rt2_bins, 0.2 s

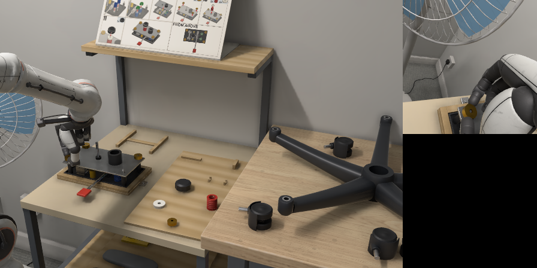R 513 140 56, 2 4 -100, 59 81 4, 11, tips 24 42 155, 25 87 156, 9 63 99, -14 59 88, -31 58 79. Base. Camera -494 -786 785, 81 39 -44, 43 -90 1

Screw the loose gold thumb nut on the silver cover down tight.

0 128 128 128 128 128 128 224 126 127 128 131 128 128 128 128 128 128 128 128 128 128 128 128 128 128
